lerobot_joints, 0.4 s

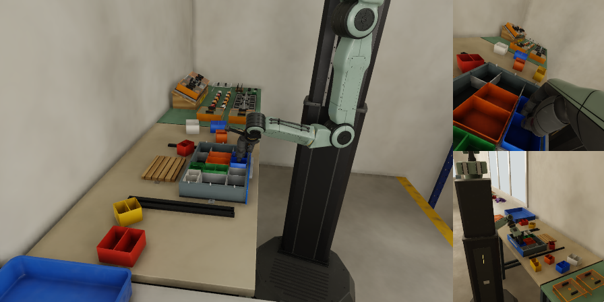R joints 60 -10 115 -43 -104 103, 114 -352 72, -1 -21 -98, -98 -18 5, 0, tips 19 47 149, 30 64 150, 8 65 149, -13 51 67. Torso joints 752. Base. Camera 1214 -26 653, -85 -30 -43, -35 94 4
{"j1.pos": 59.8, "j2.pos": -10.2, "j3.pos": 114.6, "j4.pos": -42.5, "j5.pos": -104.5, "j6.pos": 102.7, "grip.pos": 0, "thumb_x.pos": 19.1, "thumb_y.pos": 47.2, "thumb_z.pos": 148.9, "index_x.pos": 30.2, "index_y.pos": 63.6, "index_z.pos": 150.0, "middle_x.pos": 8.1, "middle_y.pos": 65.1, "middle_z.pos": 149.2, "ring_x.pos": -13.4, "ring_y.pos": 51.3, "ring_z.pos": 67.0, "t1.pos": 752.0, "forward.pos": 0.0, "left.pos": 0.0, "turn_left.pos": 0.0}

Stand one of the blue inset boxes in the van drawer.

{"j1.pos": 59.0, "j2.pos": -10.2, "j3.pos": 112.4, "j4.pos": -43.1, "j5.pos": -103.5, "j6.pos": 104.4, "grip.pos": 0, "thumb_x.pos": 21.0, "thumb_y.pos": 61.4, "thumb_z.pos": 144.3, "index_x.pos": 28.6, "index_y.pos": 55.9, "index_z.pos": 147.1, "middle_x.pos": 7.5, "middle_y.pos": 58.4, "middle_z.pos": 145.6, "ring_x.pos": -13.4, "ring_y.pos": 50.5, "ring_z.pos": 67.5, "t1.pos": 752.0, "forward.pos": -0.1, "left.pos": 0.0, "turn_left.pos": 0.0}
